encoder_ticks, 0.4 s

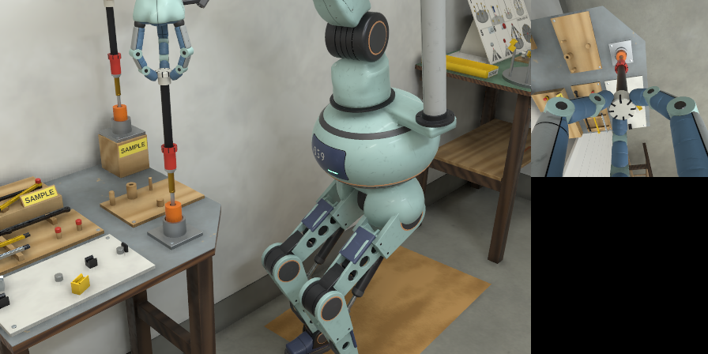R joints -19 26 58 -4 86 -46, 531 174 339, -2 -1 -100, 42 91 -1, 23, tips 0 -16 146, 18 11 146, -18 11 146. Torso joints 196. Camera 934 1225 669, -45 -78 -44, -86 50 0
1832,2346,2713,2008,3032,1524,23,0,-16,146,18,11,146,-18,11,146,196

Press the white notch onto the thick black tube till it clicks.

1832,2345,2726,2008,3019,1524,8,0,3,135,-7,-4,131,8,-3,129,196
